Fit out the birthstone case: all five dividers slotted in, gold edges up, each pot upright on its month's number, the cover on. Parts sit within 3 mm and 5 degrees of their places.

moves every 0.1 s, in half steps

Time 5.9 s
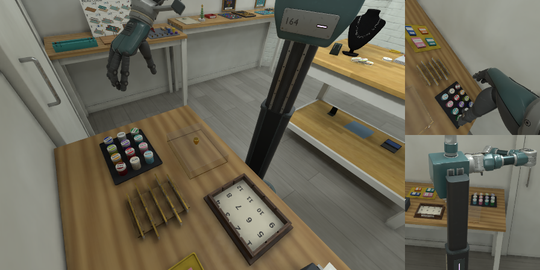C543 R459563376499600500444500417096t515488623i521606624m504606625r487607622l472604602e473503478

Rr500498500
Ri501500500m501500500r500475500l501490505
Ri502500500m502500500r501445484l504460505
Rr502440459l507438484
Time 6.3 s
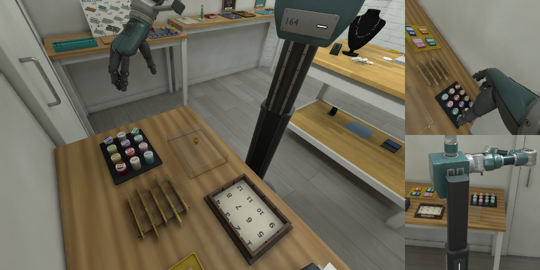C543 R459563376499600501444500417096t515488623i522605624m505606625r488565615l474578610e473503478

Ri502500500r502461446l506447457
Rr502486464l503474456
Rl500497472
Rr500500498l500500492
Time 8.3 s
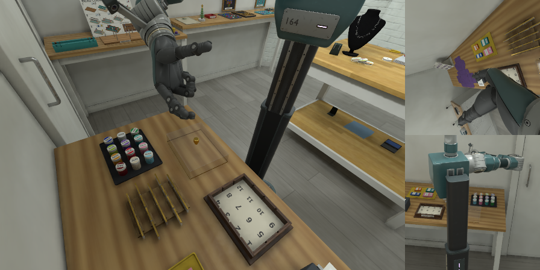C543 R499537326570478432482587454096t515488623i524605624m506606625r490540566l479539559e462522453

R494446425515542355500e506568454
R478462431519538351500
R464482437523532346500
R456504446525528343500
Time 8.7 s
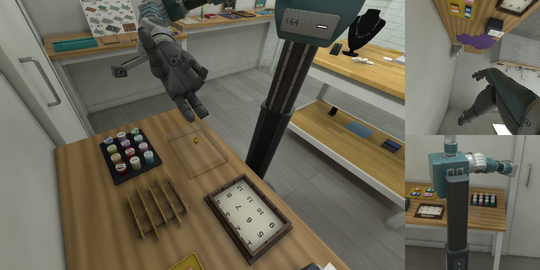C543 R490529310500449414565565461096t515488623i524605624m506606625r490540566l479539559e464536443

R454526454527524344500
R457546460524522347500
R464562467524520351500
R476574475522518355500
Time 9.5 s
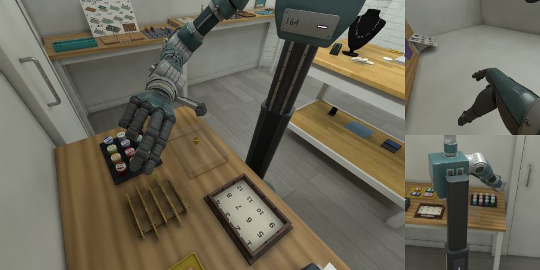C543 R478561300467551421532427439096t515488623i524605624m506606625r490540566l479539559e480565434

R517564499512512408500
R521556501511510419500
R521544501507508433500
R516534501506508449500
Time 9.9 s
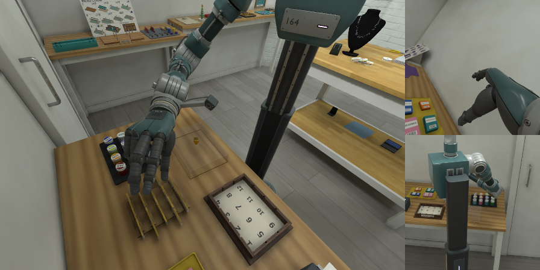C543 R482573300496567426485427434096t515488623i524605624m506606625r490540566l479539559e488572432

R513524501507506464500
R509510501504502479500
R506504502
R503500502500500500500
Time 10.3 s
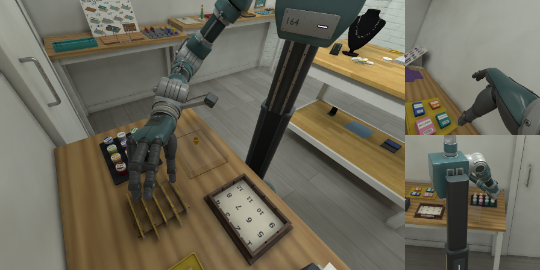C543 R483576300505569428474431432096t515488623i524605624m506606625r490540566l479539559e491573432

hold
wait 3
R504498500
R507496500
hold
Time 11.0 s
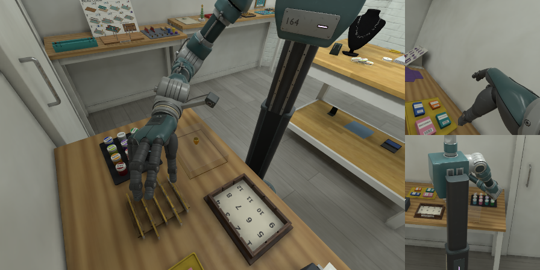C543 R484575300504569428474431432096t515488623i524605624m506606625r490540566l479539559e491574432

hold
hold
R499524516507506500500t500505501i500492501m500495500
R497550531516516501500t500510501i500486501m500489500
R495570542532528499500t500511501i500486501m500488500e562538511
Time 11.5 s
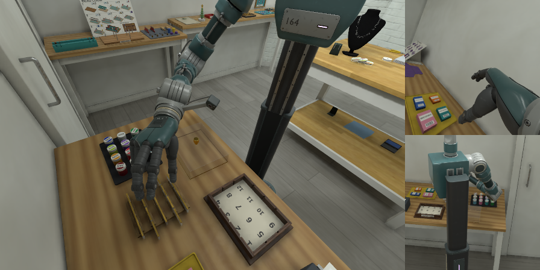C543 R483579302502572430472434431096t515490624i524600625m506604625r490540566l479539559e495576434

R494580546545540496500t500513500i500489500m500488500e574542493
R490584548552546493500t500512500i500489500m500488500
R489586550552548488500t500513500i500489500m500488500
R488586549553548484500t500513500i500489500m500488500
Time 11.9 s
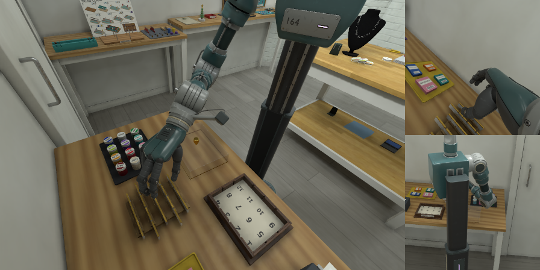C543 R480597313489590458448459425065t515506624i524584626m506588625r490540566l479539559e510584431

R486586548551548480500t500512500i500488500m500488500
R487584546545544479500t500510500i500488500m500488500
R488578545536536480500t500509500i500487500m501488500
R491562537522522488500t500509500i500489500m501488500
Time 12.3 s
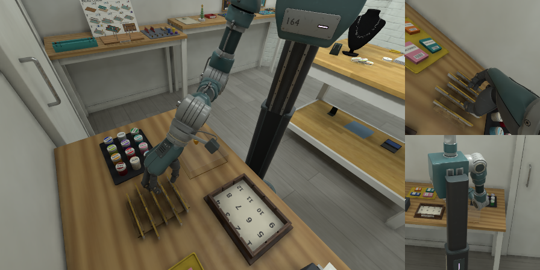C543 R477616324496600493421493439037t515520624i524570626m506573625r490540566l479539559e517587422

R497544524509508494500t500510500i500493500m500489500
R499522513t500510500m500494500
R500506504t500503499i499496499m500497499
Rt501515495i498491497m499491496r500500498l500500498
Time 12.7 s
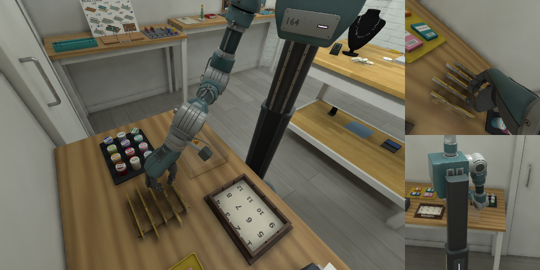C543 R476624329501600500417500444014t515532624i524560626m506561625r490540566l479539559e518587423

Rt500502500i500500499m500499500r500499500l500500501
Rt501509498i500497499m500496499r500500499l500500499
Rt501514495i499494498m500494498r500500497l500501498
Rt500498501i500502501m500501501r500501500l501500500
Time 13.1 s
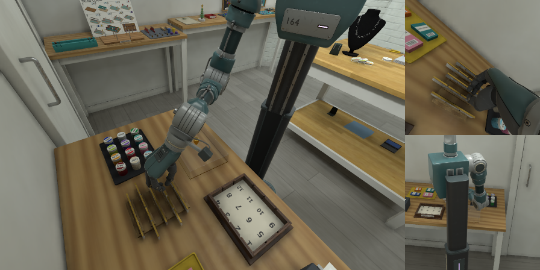C543 R476624329500600500417500444000t516542621i523555624m506555623r490540565l478539558e518587423

Rt499491503i501505502m500505502l500500501
Rr500500502
Rr500500501l500500501
Ri500501500
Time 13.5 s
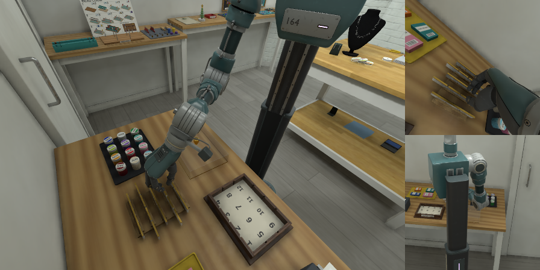C543 R476624329500600500417500444012t515533624i524560626m506560625r490540566l479539559e518587423

hold
hold
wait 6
R506514494
R509532489e499500494
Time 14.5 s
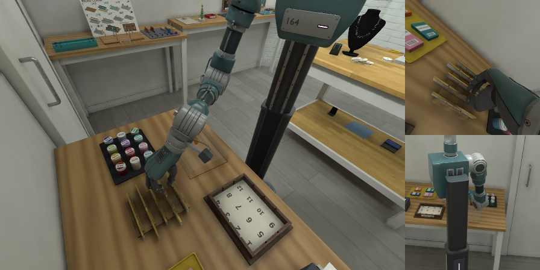C543 R476626328501600500417500444012t515533624i524560625m506560625r490540566l479539559e518587423

R510542488e488496497
R507540493e478494500
R504536498e485496502
R503528499
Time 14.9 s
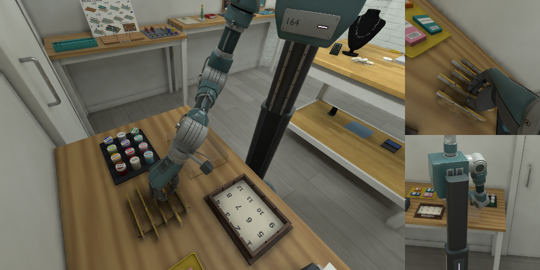C543 R477635326501600500418500443012t515533624i524560625m506560625r490540566l479539559e516586422

R503514499
hold
hold
Rt500503500i500497500m500497500
R500500500t500505500i500495500m500495500
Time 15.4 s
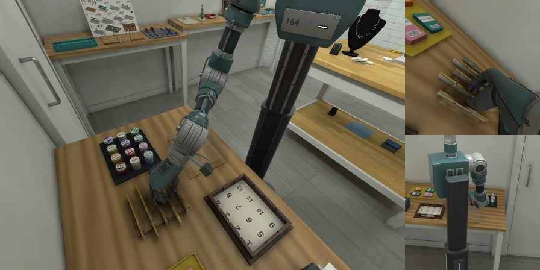C543 R477636326501600500417500444010t515534624i524559626m506559625r490540566l479539559e516586422

Rt500505500i500495500m500495500
Rt500505500i500494500m500495500
Rt500505500i500494500m500495500
Rt500501500i500499500m500499500
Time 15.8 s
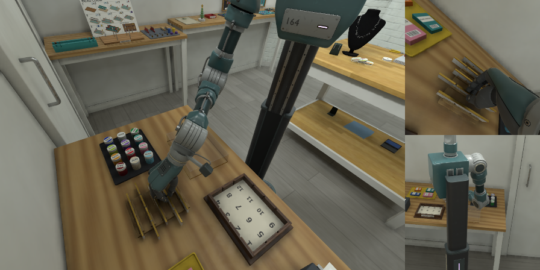C543 R477636326500600500417500444001t515538625i524554626m506554626r490540566l479539559e516586422

Rt500506497i499497498m500498498r500500499l500500499
Rt501512495i498495497m500496497r500500497l500500497
Rt501515494i498493497m499494496l501500497
Rr500500497
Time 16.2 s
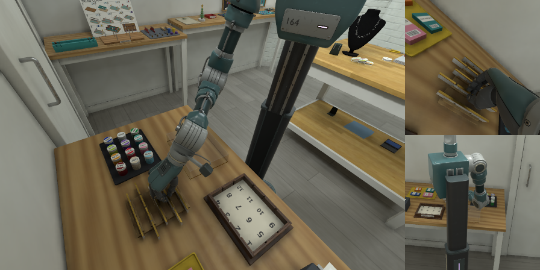C543 R477636326500600500417500444000t515540624i524554626m506554625r490540563l479539557e516586422

Rm499494497r500500498l502499498
Ri499492497
Rt502512496l501499498
hold
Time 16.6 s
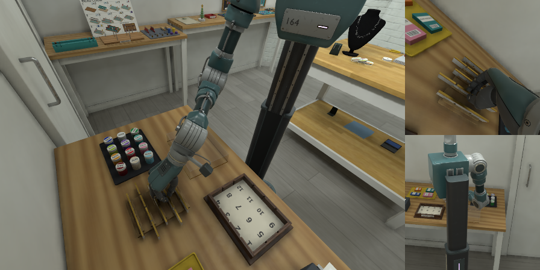C543 R477636326500600500417500444000t515540624i524554626m506554625r490540562l480538555e516586422

hold
hold
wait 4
R506472499
R514446497
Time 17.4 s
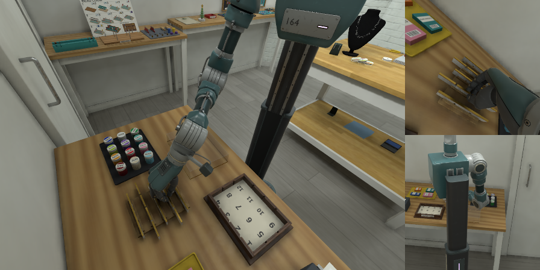C543 R477634326501600500417500444000t515540624i525554625m506554625r490540561l480538554e516586422

R539436492
R566440485502500501500e503500488
R595454478e494496480
R613470472503500499500e491494473
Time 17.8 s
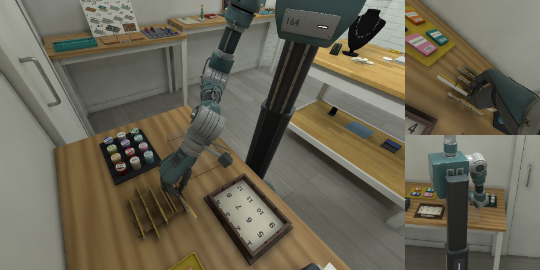C543 R487623324500600500417500444000t515540624i524554625m506554625r490540561l480538554e516586420

R623486472e489492465
R623492472501500498500e498492456
R622500473501500498500e526500455
R619502474502500497500e552506455
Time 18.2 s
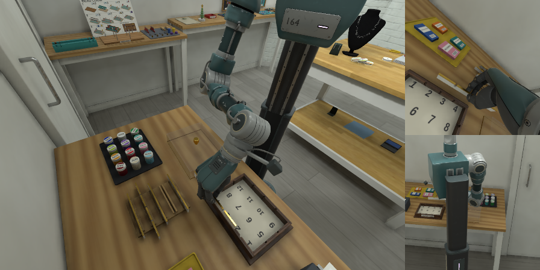C543 R512620318501600501417501444000t515540624i524554625m506554625r490540561l480538554e518585411

R605506477
R586510481
R554516490
R528518494
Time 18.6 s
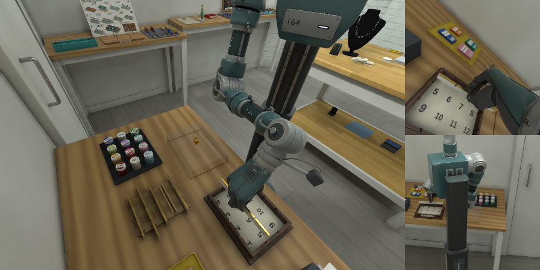C543 R533623313502600502417503444000t515540624i524554625m506554625r490540561l480538554e528586405

R510514499
hold
R502500501
hold
R502500501
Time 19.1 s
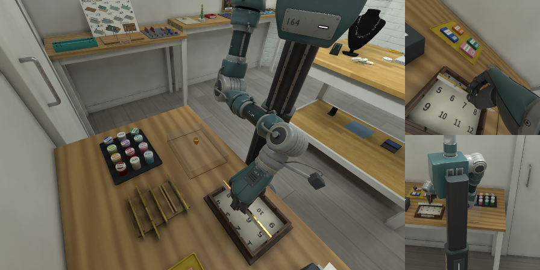C543 R534625313502600502417503444000t515540624i524554625m506554625r490540561l480538554e529586405

R502504501
R501508503
R502510504
R502510504
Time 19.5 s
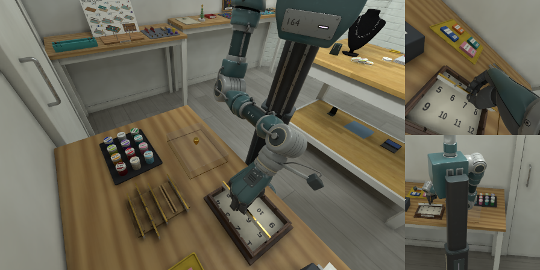C543 R534626313502600502417503444000t515540624i524554625m506554625r490540561l480538554e529587406

R503512502
R502512501
R503512502
R503510502502500501500
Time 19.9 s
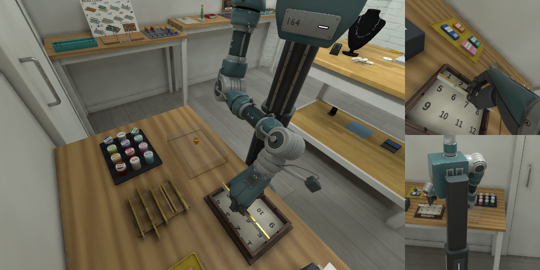C543 R534629313502600502417503444000t515540624i524554625m506554625r490540561l480538554e530587406

R502506501503500502500
R501502498503502502500
R501502498503502502500
R501502498503504502500
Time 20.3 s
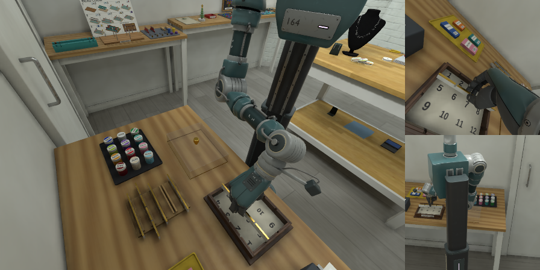C543 R534630313501600504417503445000t515540624i524554625m506554625r490540561l480538554e530587405

R501500498
R501500498501504503500
R503502499497502501500
R507504500497500498500
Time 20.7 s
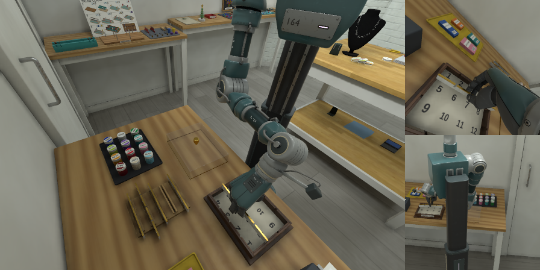C543 R534630313500600505415503447000t515540624i524553625m506554625r490540561l480538554e531586404

R505504503495500497500
R503504502495498497500
R502504501
R500504500498498499500
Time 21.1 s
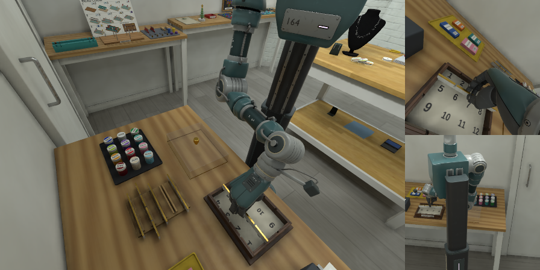C543 R534631313502600502416503446000t515540624i524554625m506554625r490540561l480538554e531587406

R498502499498496499500
R500502500497496501500
R503502502495500504500
R505502503494502506500
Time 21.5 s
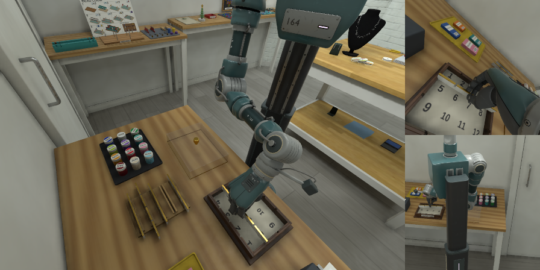C543 R534632313502600500417501444000t515540624i524554625m506554625r490540561l480538554e530587407

R505502503495502508500
R505502503496502507500
R505502503498500503500
hold
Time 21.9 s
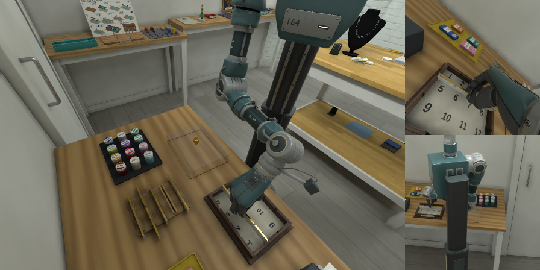C543 R535632313498600497416496445000t515540624i524553625m506554625r490540561l480538554e531587408

hold
R502500501
hold
R499500502
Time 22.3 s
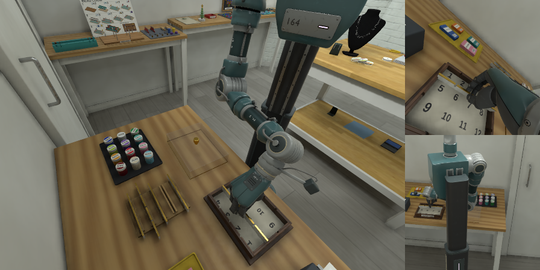C543 R534633313498600497417496445000t515540624i524553625m506554625r490540561l480538554e531587408

R499502502
hold
hold
hold
R503500502499500502500
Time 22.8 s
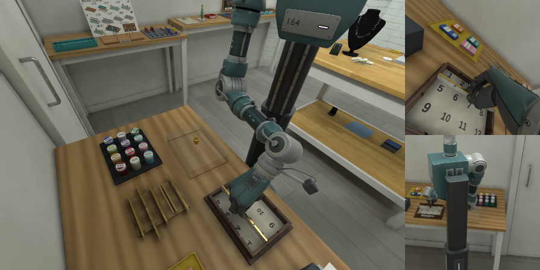C543 R534633313498600497417496445000t515540624i524553625m506554625r490540561l480538554e531587408

R504504500498500503500
R504508500498500503500e497498498
R504508500
R502508501
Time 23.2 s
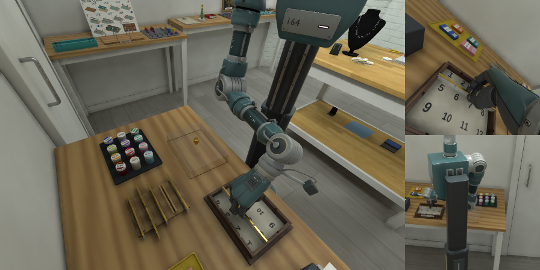C543 R534634313496600496417494445000t515540624i524553625m506554625r490540561l480538554e530587408

R502508501
R502508501
R502508501
hold
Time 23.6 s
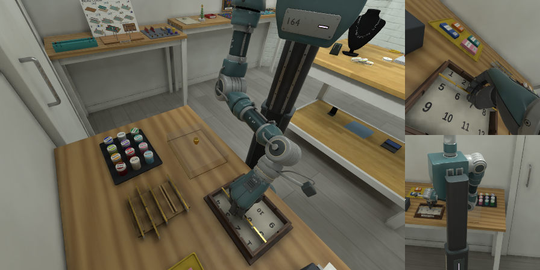C543 R534636313496600496417494445000t515540624i524553625m506554625r490540561l480538554e530587408

hold
Rt502511496
R503500499t501505499i499497499m500498499l499500500
Rt500499500i500501500m500501500l500500499
Rt500499500l501500500
Rt500498500i500502500m500502500l501500500
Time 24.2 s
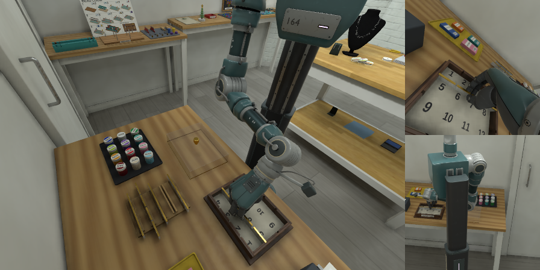C543 R534636313496600496417494445002t515538624i525555626m506555625r490540561l480538554e530587408

R502498501t500498500i500502500m500502500
R502492501t500496500i500504500m500504500
R502486501t500497500i500505500r500500501l500500501
R499474502m500503500r500500502
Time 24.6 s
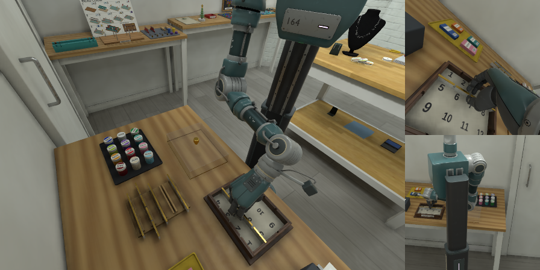C543 R534634313496600496417494445010t515534624i524559625m506559625r490540562l479538555e530587408

R489464502l500500502
R460466503i499500500r500500502l500501504
R427474503t500499500r500500502l500501503
R400482505501500498500r500500502e438490512
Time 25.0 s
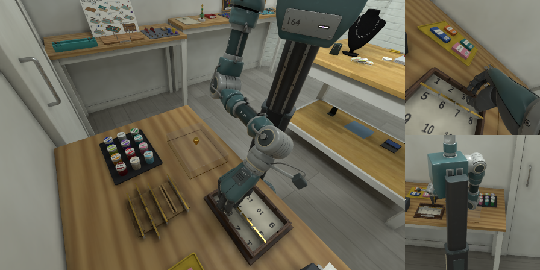C543 R526628314496600496417494445011t515534624i524560625m506560625r491540564l479538558e525587410

R387488506l500500501e429486514
R381494507503498499500l500500501e431482515
R381498507504498498500e436480514
R382498506e439478511
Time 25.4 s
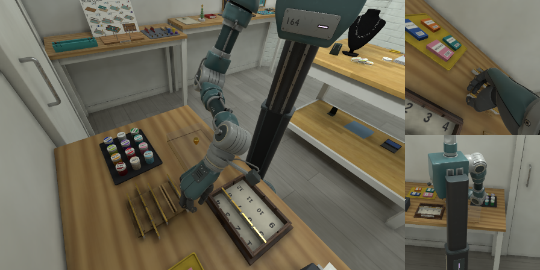C543 R497627315498600498417497444012t515533624i523560625m506560625r491540565l479539559e511583413

R382498506501500498500
R384500507501498498500
R387502506502498497500
R401502506
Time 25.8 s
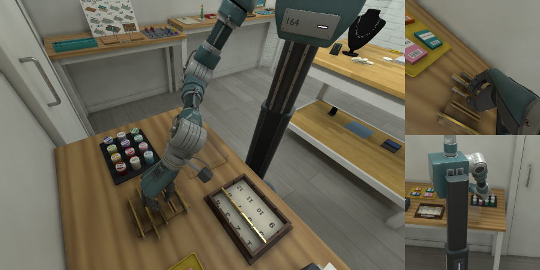C543 R472627316500600499418500443012t515533624i523560625m506560625r491540565l479539559e499578415

R421504504
R448508503
R472512503
R489508502
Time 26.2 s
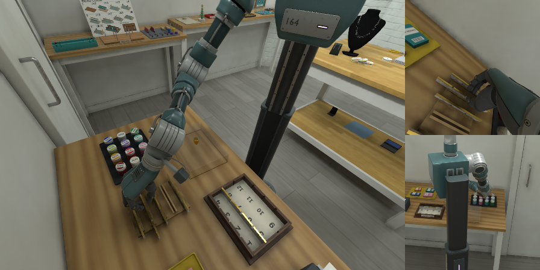C543 R462629317500600500418500443012t515533624i523560625m506560625r491540565l479539559e495576414

hold
hold
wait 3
R506498499
hold
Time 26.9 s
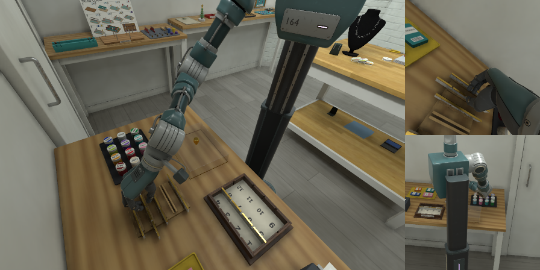C543 R462629317500600499418500443012t515533624i523560625m506560625r491540565l479539559e495576414

hold
hold
R505514503502498501500
R507528504
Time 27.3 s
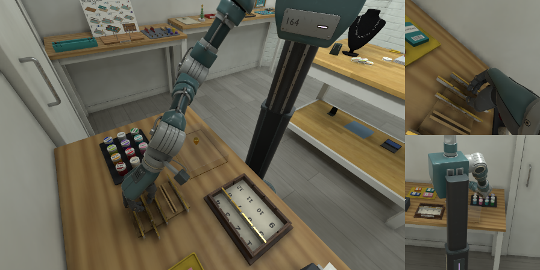C543 R462631317500600500418500442012t515533624i523560625m506560625r491540565l479539559e496576414

R507532504e501500498
R503524502
R502512501
hold
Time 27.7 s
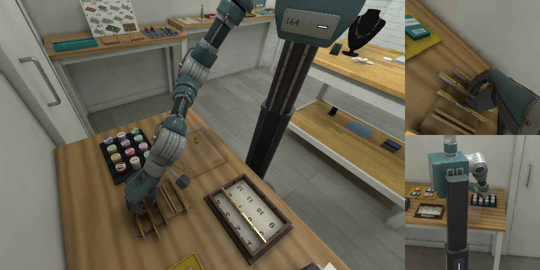C543 R463636317500600500418500442012t515533624i523560625m506560625r491540565l479539559e496576414

hold
R502500501t500502500i500497500m500498500
R500500500t500505500i500495500m500496500
Ri500495500m500496500
Rt500504500i500494500m500496500
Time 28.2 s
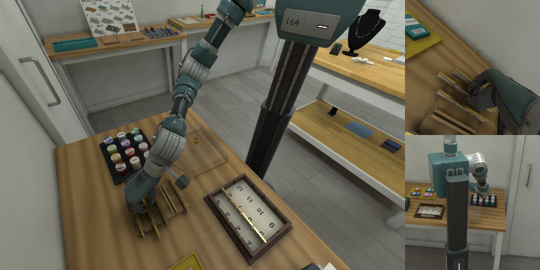C543 R462636317500600500418500442004t515537624i524556626m506556625r491540565l479539559e496576413

Rt500504500i500494500m500496500
Rt500501500i500499499m500496500
Ri499497499m501500500
Rt501507498i499495498m500499499l500501499
